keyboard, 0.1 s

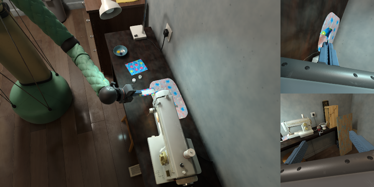R -661 597 -6, 96 7 -28, -27 -13 -95, 110. L 52 873 473, 75 54 38, 48 -84 24, 2. Camera 965, 6 88 47, 100 -7 0

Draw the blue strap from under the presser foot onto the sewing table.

L> a8 f11 s4 x2
